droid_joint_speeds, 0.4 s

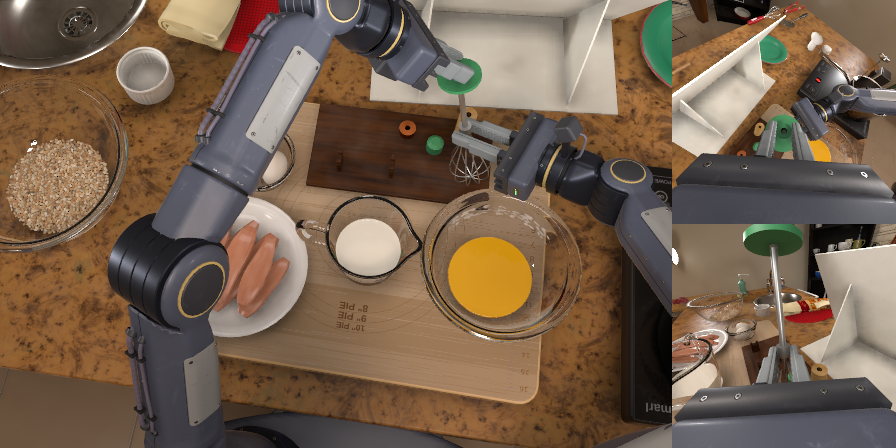R joints 37 36 42 93 46 41 71, 577 -98 1063, 40 88 -24, 91 -41 1, 17. L joints -24 41 -1 45 20 74 144, 592 -64 1204, 19 -71 -68, -85 -46 25, 21. Torso joints 470. Base. Camera 119 3 1914, 33 7 -94, 14 -99 -2

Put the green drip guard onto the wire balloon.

[0.00, 0.00, 0.00, 0.00, 0.00, 0.00, 0.00, 1.00, 0.00, -0.02, 0.00, 0.10, 0.01, -0.07, -0.03, 1.00, 0.000, 0.000, 0.000, 0.000]
